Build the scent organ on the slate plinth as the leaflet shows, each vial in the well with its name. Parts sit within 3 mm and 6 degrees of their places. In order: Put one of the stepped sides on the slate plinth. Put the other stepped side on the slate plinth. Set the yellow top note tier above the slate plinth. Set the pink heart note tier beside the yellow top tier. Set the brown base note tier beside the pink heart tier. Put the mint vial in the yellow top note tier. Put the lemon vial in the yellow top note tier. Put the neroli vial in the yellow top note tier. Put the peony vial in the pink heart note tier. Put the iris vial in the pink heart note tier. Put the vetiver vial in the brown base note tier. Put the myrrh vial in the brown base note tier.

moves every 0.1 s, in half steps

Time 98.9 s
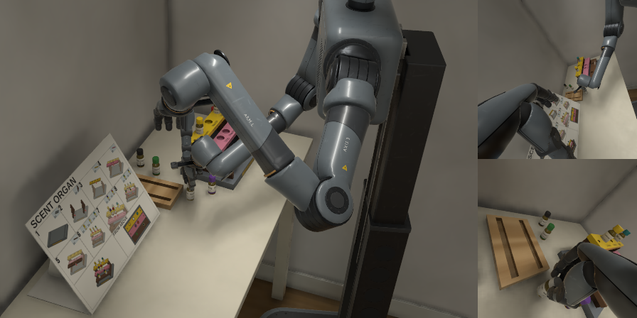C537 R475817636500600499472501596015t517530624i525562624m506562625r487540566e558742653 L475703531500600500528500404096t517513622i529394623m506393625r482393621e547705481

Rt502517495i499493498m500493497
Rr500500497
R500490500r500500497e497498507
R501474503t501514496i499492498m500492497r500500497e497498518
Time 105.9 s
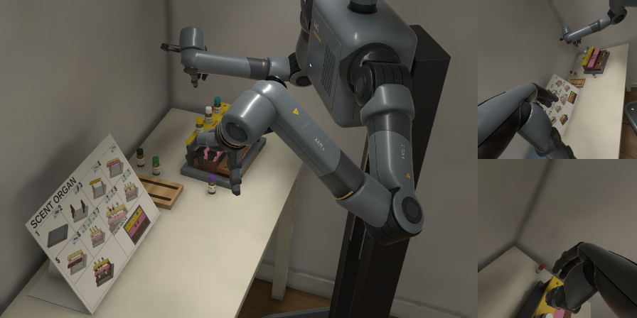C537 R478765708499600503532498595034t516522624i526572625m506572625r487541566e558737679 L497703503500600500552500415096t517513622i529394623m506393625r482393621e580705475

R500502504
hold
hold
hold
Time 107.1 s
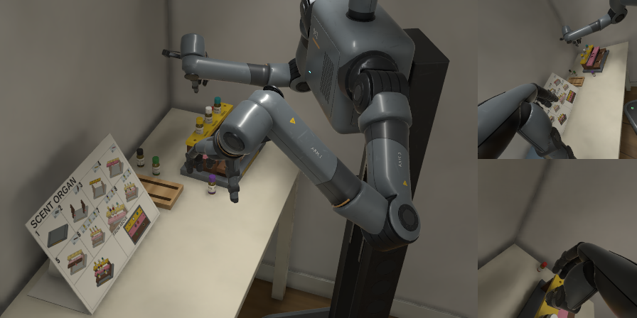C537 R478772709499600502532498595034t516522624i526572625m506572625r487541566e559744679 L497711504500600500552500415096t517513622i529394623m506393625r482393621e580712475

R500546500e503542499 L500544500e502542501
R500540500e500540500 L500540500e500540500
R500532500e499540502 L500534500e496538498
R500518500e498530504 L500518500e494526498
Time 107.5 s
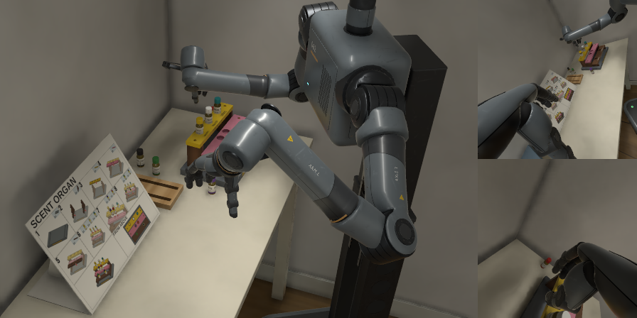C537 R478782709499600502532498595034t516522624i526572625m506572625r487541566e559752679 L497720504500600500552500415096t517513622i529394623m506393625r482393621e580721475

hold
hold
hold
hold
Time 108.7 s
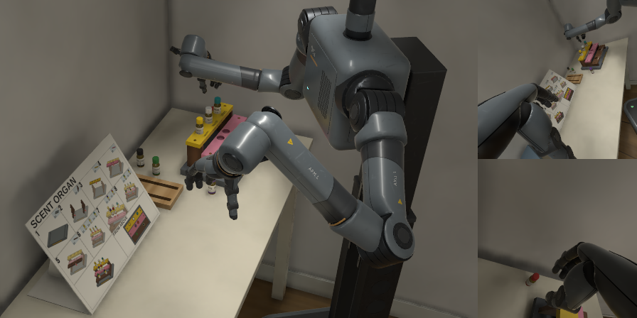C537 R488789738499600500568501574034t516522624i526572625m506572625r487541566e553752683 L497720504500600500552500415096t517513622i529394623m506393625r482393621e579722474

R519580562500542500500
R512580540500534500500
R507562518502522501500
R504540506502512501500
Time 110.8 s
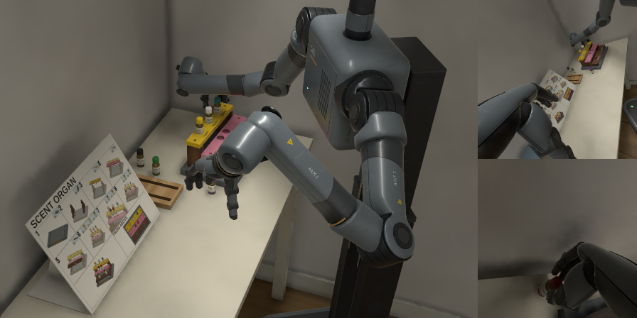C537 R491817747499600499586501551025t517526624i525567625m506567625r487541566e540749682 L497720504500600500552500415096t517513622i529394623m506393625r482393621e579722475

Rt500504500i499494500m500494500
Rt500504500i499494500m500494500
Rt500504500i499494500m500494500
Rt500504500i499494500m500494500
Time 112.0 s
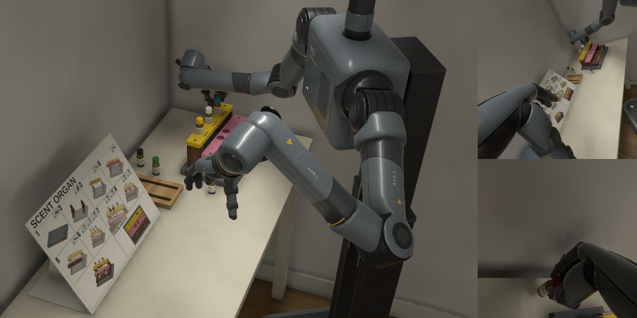C537 R491807747499600499577501564013t517531623i525560625m506560625r487541561e546751683 L496720504500600500552500415096t517513622i529394623m506393625r482393621e579722475

R502420494500440500500e584500522
R504422491500434500500r500500497e586494523
R503428488500434500500e581488523
R503434488500434500500
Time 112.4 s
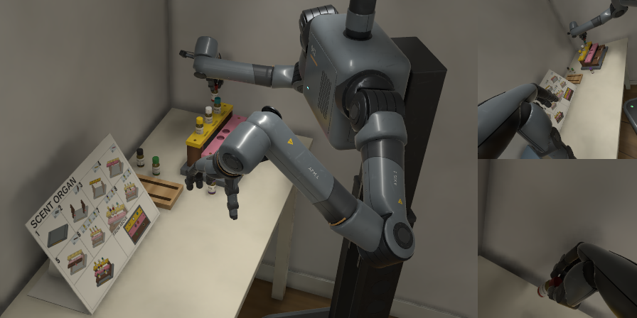C537 R491790745499600500537500593013t517531623i525560625m506560625r487541558e564749688 L497720504500600500552500415096t517513622i529394623m506393625r482393621e579722475

R502438486498434499500t501515496r500501498
R503440484498434499500
R503444482500436500500e571468523
R503446482499434502500r500502499e569462522
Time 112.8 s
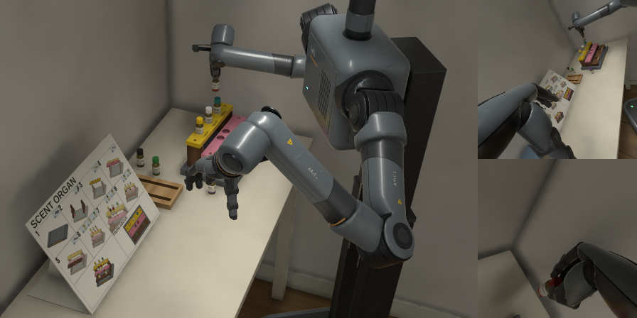C537 R492777742500600501488499599013t517531623i525560625m506560625r487542557e580744692 L497720504500600500552500415096t517513622i529394623m506393625r482393621e579722474

R500448485497434501500e561460519
R497452486497434501500e553458518
R495456485499434502500e547458518
R494462484500434500500e542456518
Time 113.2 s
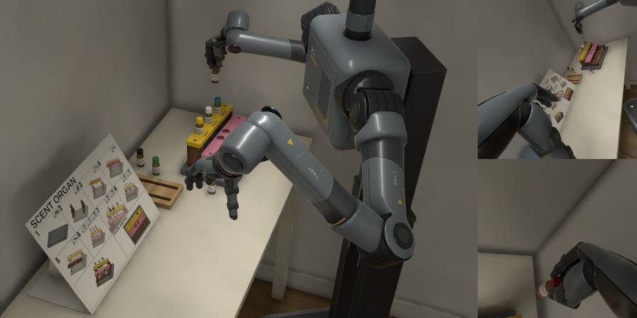C537 R491767738499600500441499581013t517531623i525560625m506560625r486543556e592735697 L497720504500600500552500415096t517513622i529394623m506393625r482393621e579722475

R494466482500434500500e535454519
R499472478499434502500
R503478473497434501500
R505484467497434501500
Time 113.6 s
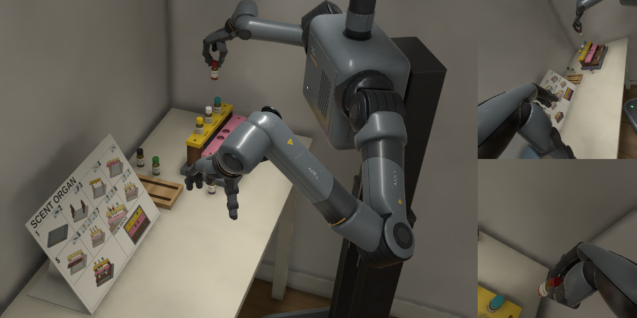C537 R491761732500600501409499542013t517531623i525560625m506560625r486543556e600724700 L497720504500600500552500415096t517513622i529394623m506393625r482393621e579722475

R508490460499436502500
R511496453499434502500e514490497
R514502445498434499500e509500495
R515512439498434499500e501510492
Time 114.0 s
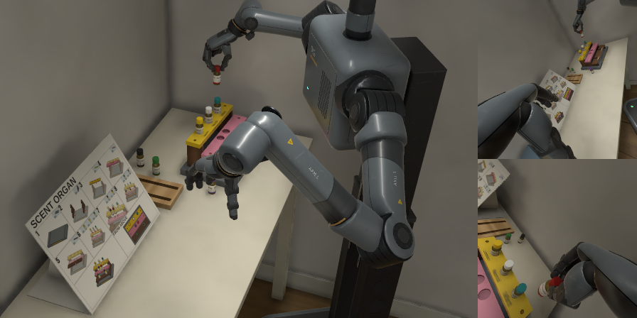C537 R493761721499600501400499493013t517531623i525560625m506560625r486543556e603720701 L497720504500600500552500415096t517513622i529394623m506393625r482393621e579722474

R519522434498434499500e498518488
R522534431497434501500e499514491
R525546430498434499500
R526560433498432499500
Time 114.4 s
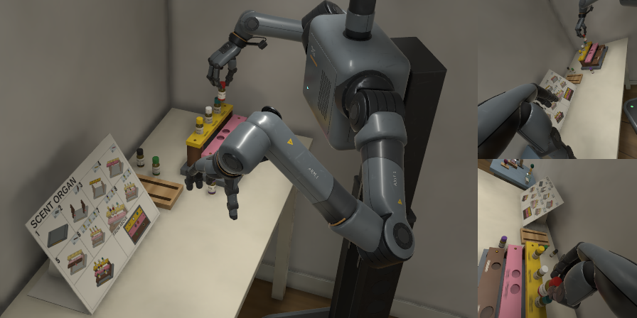C537 R498769706498600501416499446013t517531623i525560625m506560625r486543556e604722699 L497720504500600500552500415096t517513622i529394623m506393625r482393621e579722474

R525568441498432499500
R519572456499436497500
R511572474499442497500
R505562489500454500500
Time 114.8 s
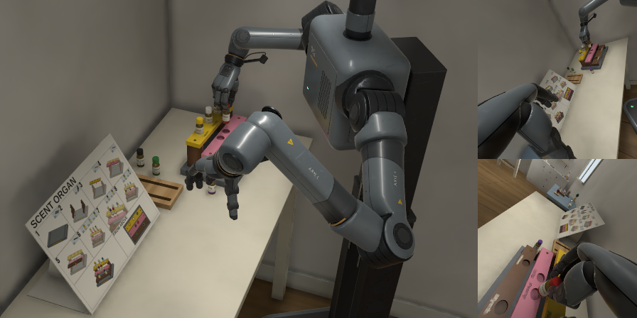C537 R502783697499600500446500416013t517531623i525560625m506560625r486543556e598723703 L497720504500600500552500415096t517513622i529394623m506393625r482393621e579722474

R502544496500470500500
R501524498500484500500
R502510501500492500500
R502504501
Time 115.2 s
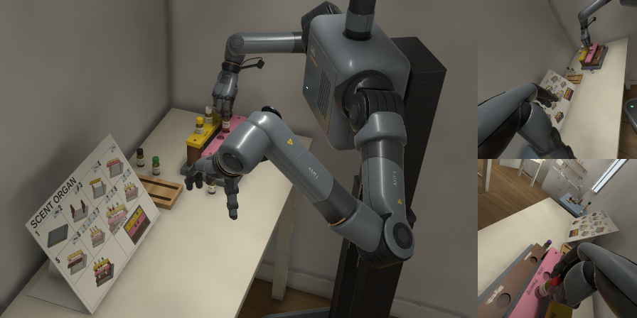C537 R502790697498600500460499409013t517531623i525560625m506560625r486543556e594725704 L497720504500600500552500415096t517513622i529394623m506393625r482393621e579722475

hold
hold
hold
R500502500
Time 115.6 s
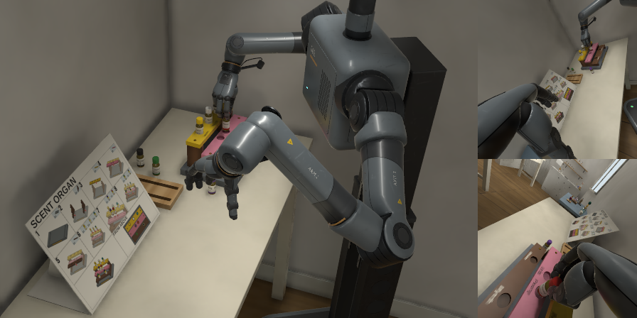C537 R502790697499600500460500408013t517531623i525560625m506560625r486543556e593725704 L497720504500600500552500415096t517513622i529394623m506393625r482393621e579722475

R500506500501500498500
R498510499503500497500
R498510499
R500510500
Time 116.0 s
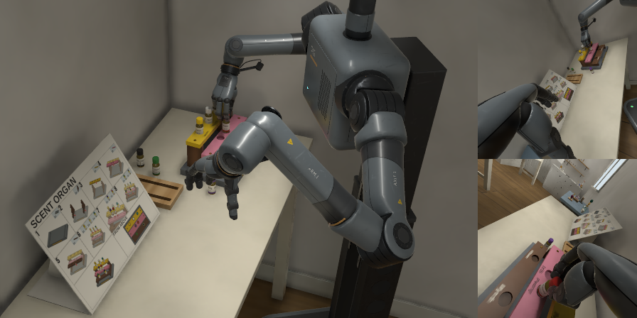C537 R502792697500600502460501408013t517531623i525560625m506560625r486543556e593725704 L497720504500600500552500415096t517513622i529394623m506393625r482393621e579722475

R500510500
R500512500
R500512500
R500510500
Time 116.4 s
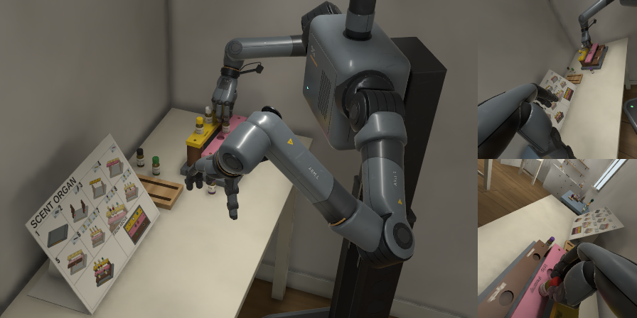C537 R502795697500600501460501409013t517531623i525560625m506560625r486543556e592726704 L497720504500600500552500415096t517513622i529394623m506393625r482393621e579722474

R500506500
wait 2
Rt500510497i500495498m500495498
R500500500t500502500i500499500m500499500
R500498500t500499500i500501500m500501500
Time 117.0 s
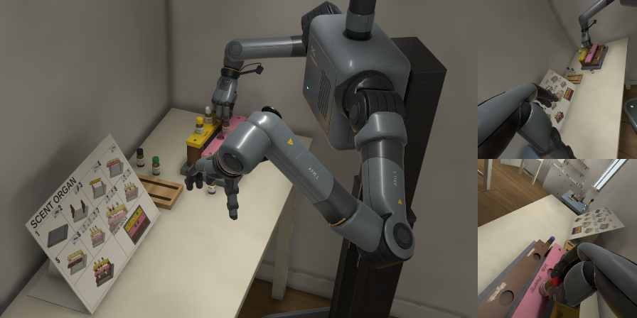C537 R502795697500600502460501409014t516530624i525561625m506560625r486543556e592726704 L497720504500600500552500415096t517513622i529394623m506393625r482393621e579722475

R500496500t500499500i500502500m500502500
R500492500t500498500i500502500m500502500
R498484499t500498500i500503500m500502500
R498464495500496500500t500494500i501507500m500508500r500499503
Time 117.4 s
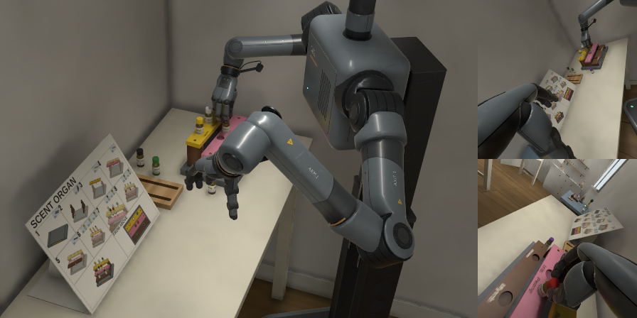C537 R501792697500600502460501408019t516527624i525563625m506563625r486543556e592725704 L497720504500600500552500415096t517513622i529394623m506393625r482393621e579722475

R496450483498490499500t500493500i501509500m500510500r500498506
R489460443498476499500t500495500r500497507
R481482405500460500500r500498507
R476496388500450500500r500499505
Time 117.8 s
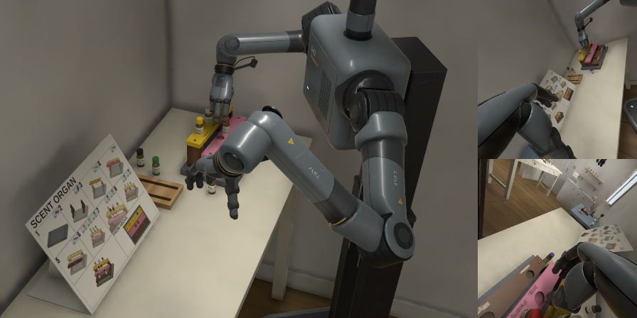C537 R499785682500600501482501402034t516522624i526572625m506572625r487540564e588724707 L497720504500600500552500415096t517513622i529394623m506393625r482393621e579722474

R477502386498444499500
R479510391497442501500
R480520394497440501500r500500501
R480538398497442501500
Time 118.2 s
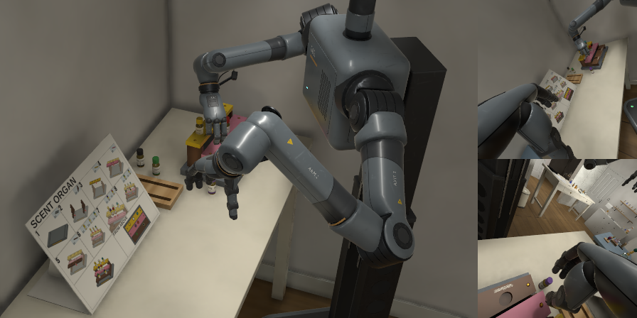C537 R494789658499600500526500403034t516521624i526572625m506572625r487540566e569728709 L497720504500600500552500415096t517513622i529394623m506393625r482393621e579722474

R482554408497444501500
R486568431498452499500
R490572457500464500500
R498558480499476502500
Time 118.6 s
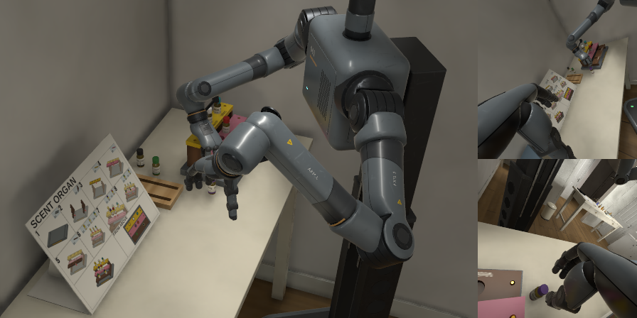C537 R491802645500600500554500416034t516521624i526572625m506572625r487540567e551736703 L496720504500600500552500415096t517513622i529394623m506393625r482393621e579722474

R500536494499486502500
R502518501
hold
hold
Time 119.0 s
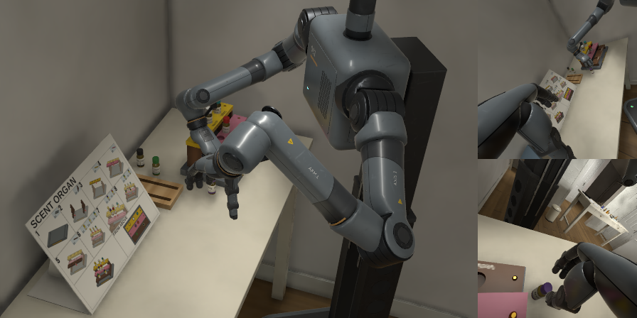C537 R491807644499600499559500419034t516521624i526572625m506572625r487540567e549737701 L497720504500600500552500415096t517513622i529394623m506393625r482393621e579722474

hold
R498506499
R498516499498500499500
R500530500
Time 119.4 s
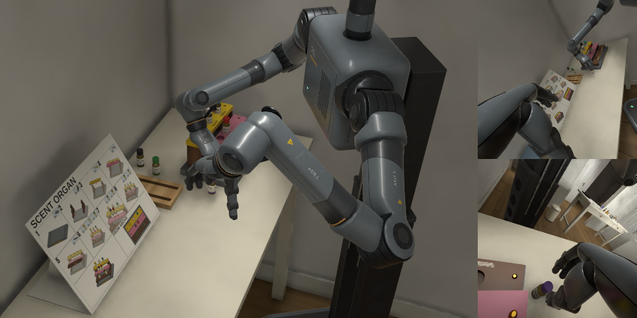C537 R491810644499600499559499419034t516521624i526572625m506572625r487540567e549738700 L497720504500600500552500415096t517513622i529394623m506393625r482393621e579722474

R502540501
R500534500
R498522499
R500510500
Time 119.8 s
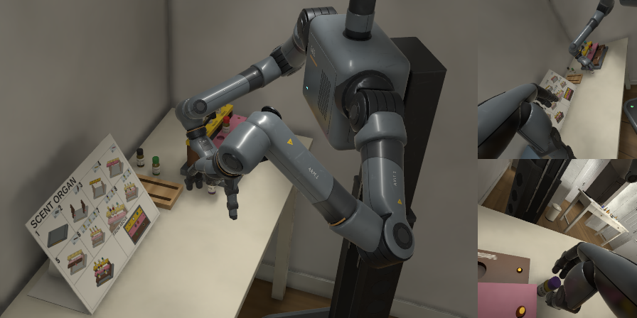C537 R491816644499600499559499419034t516521624i526572625m506572625r487540567e548740698 L497720504500600500552500415096t517513622i529394623m506393625r482393621e579722474

hold
hold
R500500500
Rt501503500i500497500m500496500
Rt501506500i499495500m500494500
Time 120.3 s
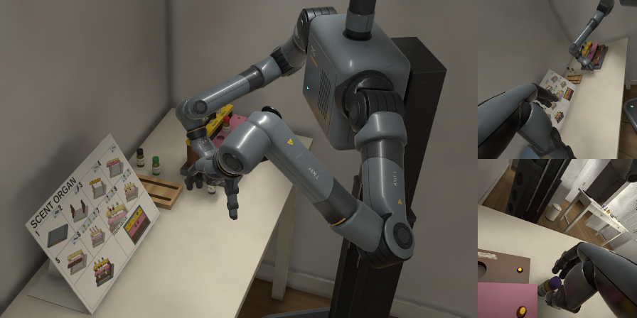C537 R491816644499600499559499419031t517523624i526570625m506571625r487540567e548740698 L497720504500600500552500415096t517513622i529394623m506393625r482393621e579722475

Ri499495500
Rt500505500i499494500m500494500
Rt500504500i499494500m500494500
Rt500504500i499494500m500494500
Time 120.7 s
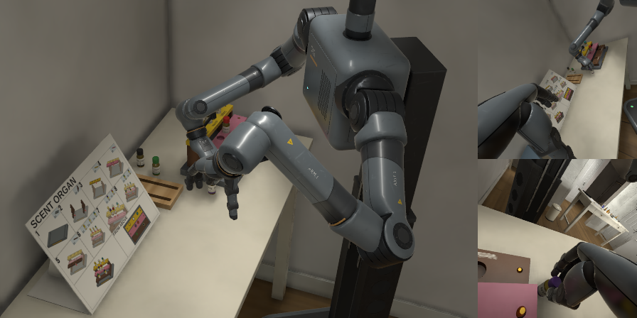C537 R491816644499600499559499419018t517529624i525563625m506563625r487540567e548740698 L497720504500600500552500415096t517513622i529394623m506393625r482393621e579722474

Rt500504500i499494500m500494500
Rt499500500i500499500m500494500
Rm500494499
Rt501507498i500495498m500497498
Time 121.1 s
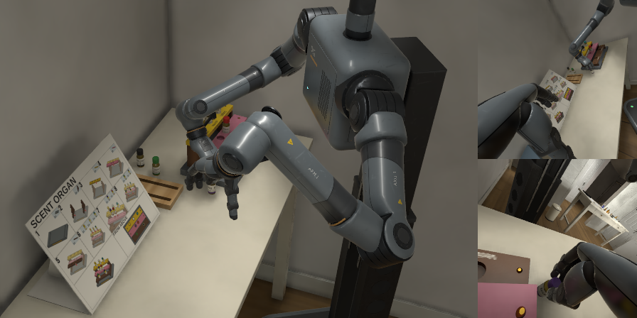C537 R491816644499600499559499419016t516528624i525562625m506558626r487540567e548740698 L497720504500600500552500415096t517513622i529394623m506393625r482393621e579722474

Rt502514496i499493498m500497497r500500497
Rt501511498i500495499m500499499
R500498500t501511498i500495499m500497499r500500497
R500490500t501511497i499493498m500495498r500500497
